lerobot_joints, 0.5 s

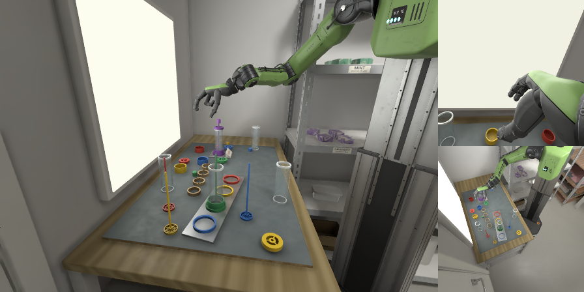R joints -13 54 113 -62 98, 488 -458 288, 50 0 -87, 47 -84 27, 64, tips 15 7 125, 24 86 125, 7 86 126, -10 40 66. Torso joints 913. Base. Camera 802 302 412, -43 -85 -32, -89 45 0
{"j1.pos": -12.9, "j2.pos": 54.2, "j3.pos": 112.9, "j4.pos": -61.5, "j5.pos": 98.2, "grip.pos": 66, "thumb_x.pos": 15.0, "thumb_y.pos": 7.1, "thumb_z.pos": 124.8, "index_x.pos": 23.6, "index_y.pos": 85.8, "index_z.pos": 125.3, "middle_x.pos": 6.6, "middle_y.pos": 85.9, "middle_z.pos": 125.5, "ring_x.pos": -10.0, "ring_y.pos": 39.9, "ring_z.pos": 65.7, "t1.pos": 913.1, "forward.pos": 0.0, "left.pos": 0.0, "turn_left.pos": 0.0}

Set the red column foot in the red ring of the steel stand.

{"j1.pos": -13.0, "j2.pos": 54.8, "j3.pos": 113.2, "j4.pos": -61.7, "j5.pos": 98.7, "grip.pos": 66, "thumb_x.pos": 15.1, "thumb_y.pos": 6.7, "thumb_z.pos": 124.7, "index_x.pos": 23.6, "index_y.pos": 86.0, "index_z.pos": 125.3, "middle_x.pos": 6.6, "middle_y.pos": 86.1, "middle_z.pos": 125.6, "ring_x.pos": -10.0, "ring_y.pos": 40.1, "ring_z.pos": 65.0, "t1.pos": 864.1, "forward.pos": 0.0, "left.pos": 0.0, "turn_left.pos": 0.0}
